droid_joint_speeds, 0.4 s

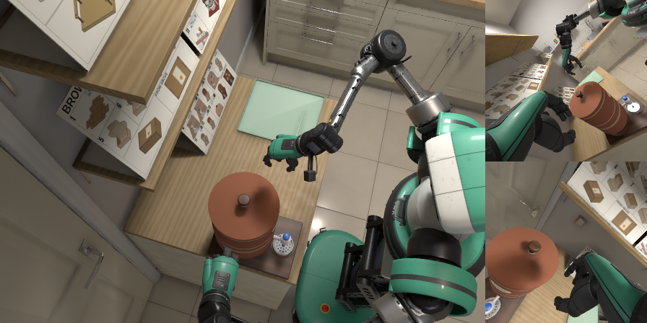R joints 115 38 -96 117 75 -82 81, 433 -44 445, 0 0 -100, 100 1 0, 27, tips 15 18 125, 15 75 126, 7 44 75, -10 41 66, -22 39 59. L joints 63 43 -11 76 99 -110 -59, 485 298 520, 19 -25 -95, -4 97 -26, 24, tips 15 -27 124, 23 -67 125, 6 -66 125, -10 -40 66, -22 -40 59. Torso joints 446. Base. Camera 382 484 1556, 13 -42 -90, -96 -29 0

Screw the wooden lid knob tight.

[0.00, -0.01, 0.00, -0.01, 0.00, -0.02, 0.02, 0.72, 0.000, 0.000, 0.000, 0.000, 0.000, 0.000, 0.000, 0.000, 0.000, 0.000, 0.000, 0.000, 0.000, 0.000, 0.000, 0.00, 0.00, 0.00, 0.00, 0.00, 0.00, 0.00, 0.75, 0.000, 0.000, 0.000, 0.000, 0.000, 0.000, 0.000, 0.000, 0.000, 0.000, 0.000, 0.000, 0.000, 0.000, 0.000, 0.000, 0.000, 0.000, 0.000]
